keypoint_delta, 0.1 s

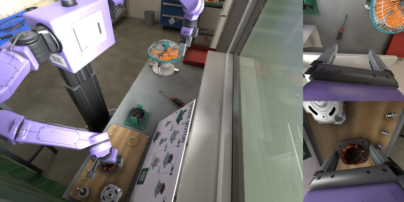R -184 725 241, 0 100 0, -99 0 12, 94. L 182 444 749, 0 100 0, 46 0 89, 94. Base. Camera 755, 1 76 65, 100 -1 0

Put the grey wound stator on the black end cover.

R500500500477500503524500497 L500500500 B500500500
